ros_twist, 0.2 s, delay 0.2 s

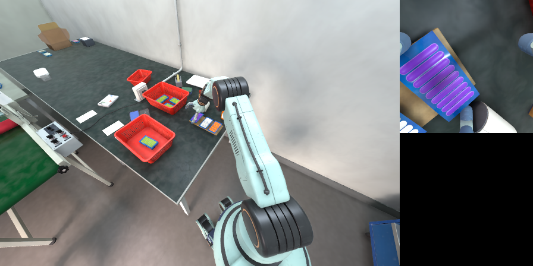R 668 -187 43, 40 18 -90, 76 -61 22, 125, tips 0 -72 147, 60 34 147, -61 35 147. Base. Head -33 52. Camera 38 169 732, 52 -34 -79, -54 -84 0

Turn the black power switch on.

twist: {linear: {x: 0.000, y: 0.000, z: 0.046}, angular: {x: 0.00, y: 0.00, z: 0.00}}
gripper: {position: 0.121}
thumb: {thumb_x: 0.000, thumb_y: 0.005, thumb_z: -0.002}
index: {index_x: 0.000, index_y: 0.000, index_z: 0.000}
middle: {middle_x: 0.000, middle_y: 0.000, middle_z: 0.000}
cmd_vel: {linear: {x: 0.000, y: 0.000}, angular: {z: 0.00}}
head: {pan: 0.00, tilt: 0.00}
